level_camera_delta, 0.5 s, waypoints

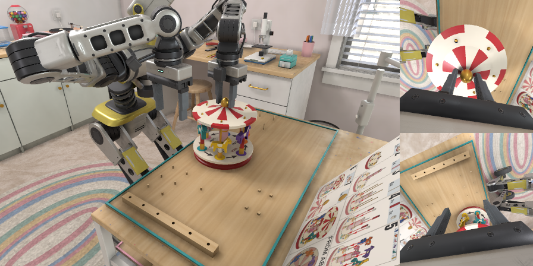R -72 286 617, 0 100 0, -74 0 67, 76. L 80 328 773, 0 100 0, 73 0 -68, 39. Base. Camera 527, 0 50 87, 100 0 0

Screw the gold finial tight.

R500500500 L500500500499456500500 B500500500
